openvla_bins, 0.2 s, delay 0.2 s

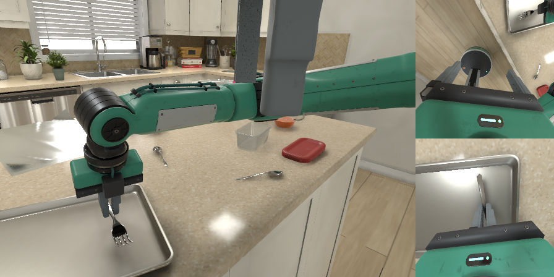R -191 137 509, -17 81 55, 85 -17 50, 8. L 38 -45 196, -2 94 35, -2 -35 94, 110. Camera 351, 3 -94 -35

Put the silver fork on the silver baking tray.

128 131 129 128 128 128 0 128 128 128 128 128 128 255
